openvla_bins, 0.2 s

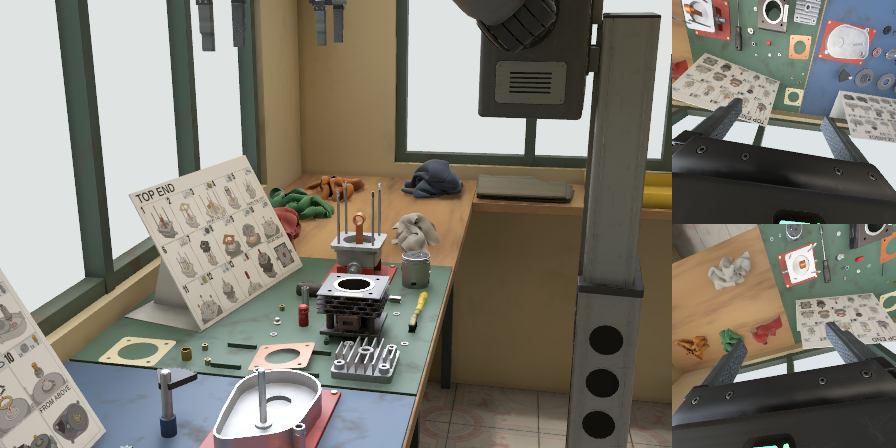R -13 -419 1772, 1 96 28, -31 27 -91, 110. L -191 -312 1342, 1 96 28, -30 27 -91, 110. Base. Camera 1435, -1 -96 -28

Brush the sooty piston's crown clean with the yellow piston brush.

128 128 128 128 128 128 255 128 128 128 128 128 128 255 128 128 110
